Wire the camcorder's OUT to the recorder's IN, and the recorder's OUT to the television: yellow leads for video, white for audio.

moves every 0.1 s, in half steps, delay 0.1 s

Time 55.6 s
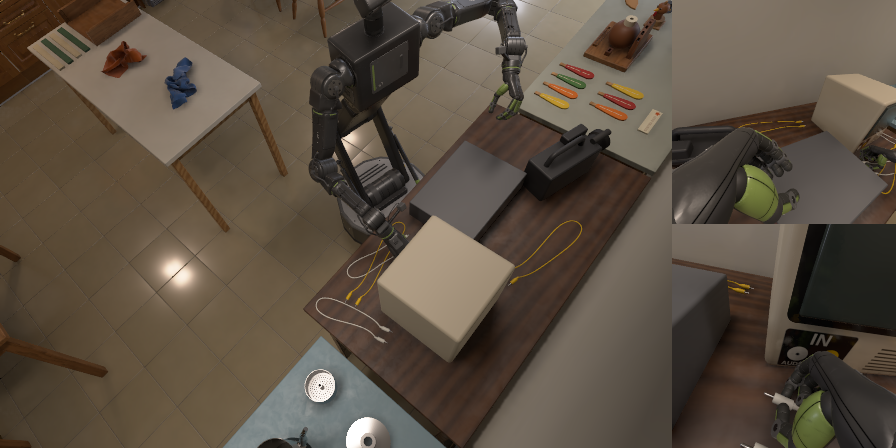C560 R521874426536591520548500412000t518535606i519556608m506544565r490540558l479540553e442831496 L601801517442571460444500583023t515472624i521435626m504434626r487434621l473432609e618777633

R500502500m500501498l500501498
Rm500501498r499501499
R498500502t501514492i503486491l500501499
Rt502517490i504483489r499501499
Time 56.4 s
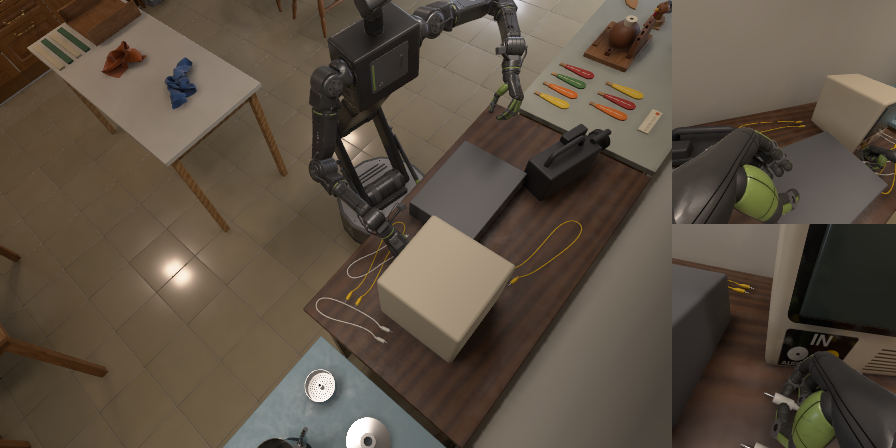C560 R521873426536591520548500412000t517535605i519556607m506545563r490543556l478542551e442831495 L601801517442571460444500583023t515472624i521435626m504434626r487434621l473432609e618777633

R498456500500502498500t503518489i504482488m500501498r500501498l500501499
R490444513500508498500t502514492i503485491
R473436530500520500500t502513493i503487492r500500499l500500499
R454434550500534500500t502514492i503486491m500500501l500499500
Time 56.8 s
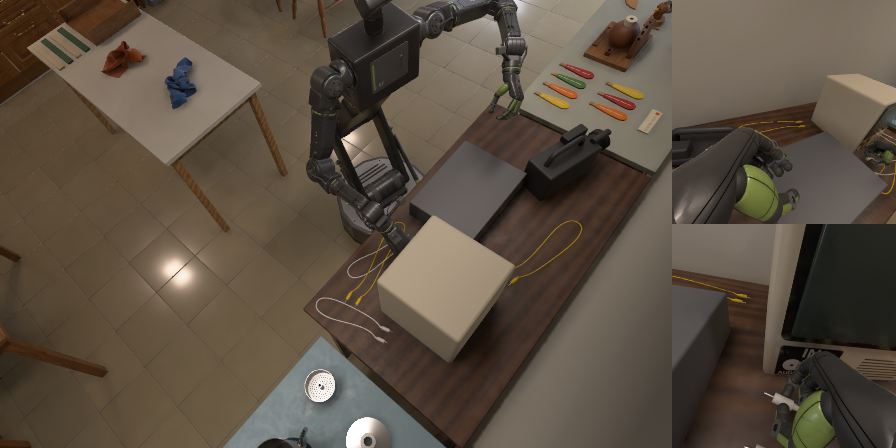C560 R519862429538591517541500409000t518535606i519555608m506546561r490544554l478543550e438831498 L601801517442571460444500583023t515472624i521435626m504434626r487434621l473432609e618777633

R440436566500544498500t503517490i504483489r500500501
R439442570500546498500t503520487i505481486l501500501
R444448564500542500500t503522485i505479484l501500501
R454460550500534500500t504525483i506477481
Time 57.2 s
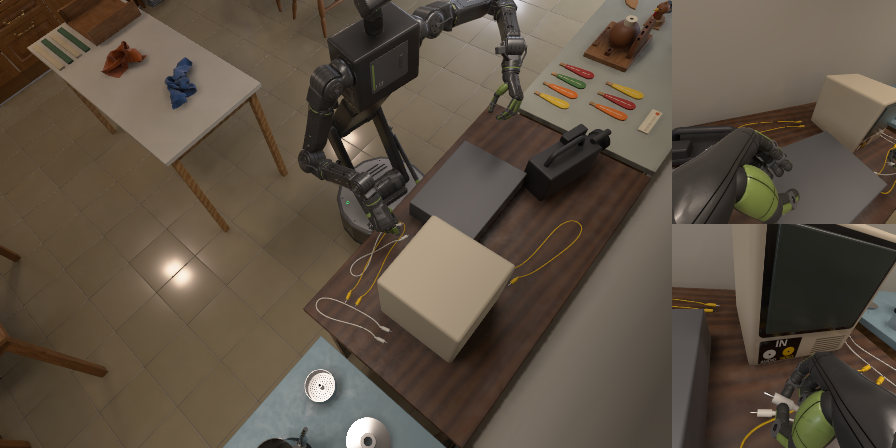C560 R506850442542591503509499400000t518535606i519555608m506546562r490544555l478542550e430835513 L600801517442571460444500583023t515472624i521435626m504434626r487434621l473432609e618777633

R466472535500526500500t504527481i506475479
R478482523502516500500
R491492509502506500500
hold
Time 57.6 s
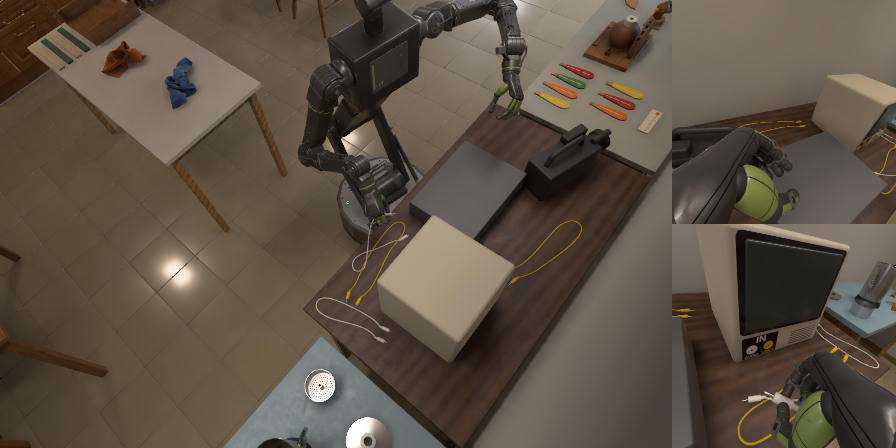C560 R501845448543590498495500400000t518536606i519556608m506546562r490544555l478542551e430836519 L601801517442571460444500583023t515472624i521435626m504434626r487434621l473432609e618777633

Rt503523484i505477482
Rt503519488i505480486m500500498r499500498l500501499
Rt502515491i503484489r499501498 B499502500
Rt502512493i503487491m500500499r500500499l500500499 B497507500
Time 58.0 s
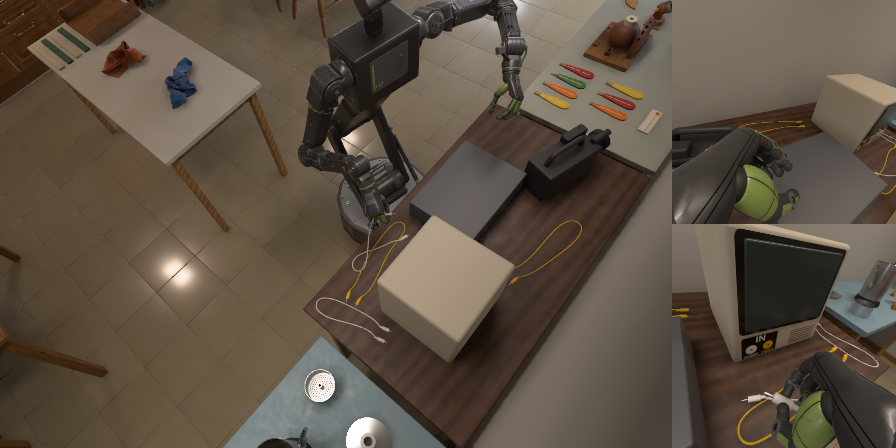C560 R501846447543590498495500400000t518535606i519556608m506546561r490544554l478543550e430836519 L601801517442571460444500583023t515472624i521435626m504434626r487434621l473432609e618777633

Rm500500501l500499500 B494516500
R501496506 B490525500
B486534500
Ri503487492m500500501r500500501l501500501 B483541501
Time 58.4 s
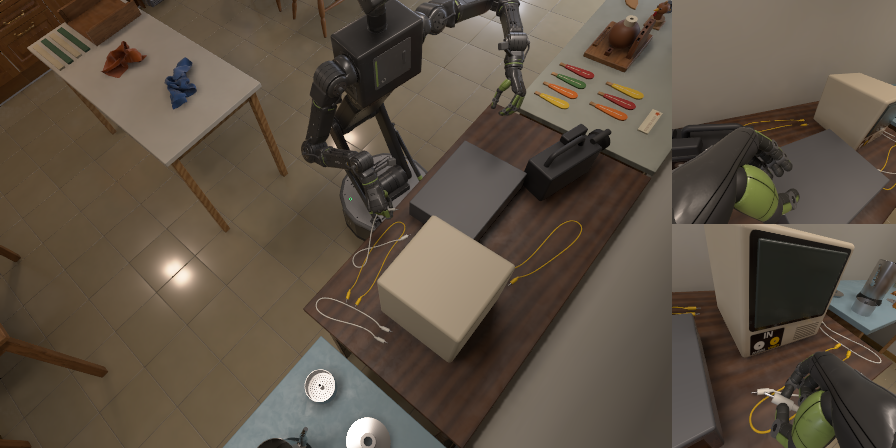C560 R507846456543590498496500400001t518535606i519555608m506546562r490544554l477542550e436836529 L606801526442571460444500583023t515472624i521435626m504434626r487434621l473432609e624776642

B481547501
B480551500
B478555500
B477558500
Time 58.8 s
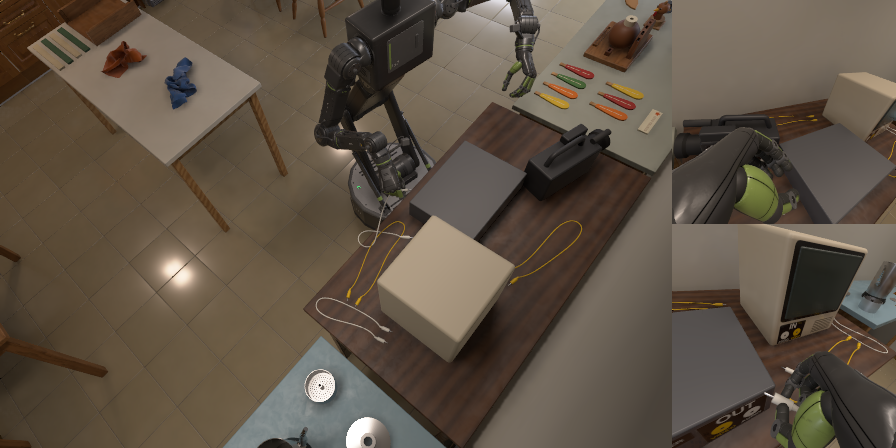C560 R521846477543590498496500400001t518535606i519555608m506546562r490544555l478542551e450836549 L620801547442571460444500583023t515472624i521435626m504434626r487434621l473432609e637777663

B476559500
B476560500
B476559501
B478555501
